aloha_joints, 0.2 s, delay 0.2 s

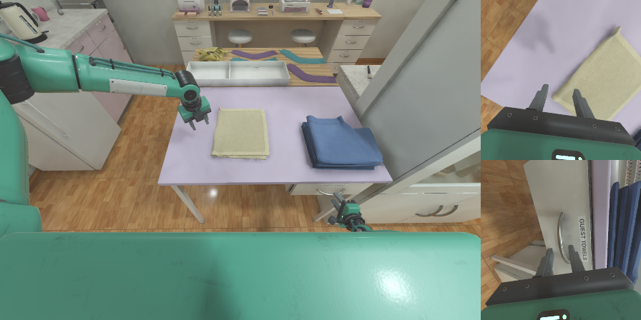R joints 13 73 -82 107 -58 -50 43, 410 -436 744, 88 0 -48, 48 1 88, 30. L joints 102 31 -122 94 88 -58 -87, 656 171 969, 20 1 -98, 49 -87 10, 50. Torso joints 711. Base. Head 0 56. Camera 125 -1 1490, 55 0 -83, 0 -100 0
[1.784, 0.541, -2.135, 1.640, 1.531, -1.016, -1.510, 0.46, 0.230, 1.272, -1.429, 1.868, -1.020, -0.866, 0.746, 0.28, 0.711, 0.000, 0.000, 0.000, -0.001, 0.981]

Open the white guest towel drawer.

[1.785, 0.542, -2.135, 1.642, 1.531, -1.016, -1.509, 0.46, 0.258, 1.225, -1.409, 1.804, -0.996, -0.820, 0.732, 0.28, 0.711, 0.000, 0.000, 0.000, 0.000, 0.980]
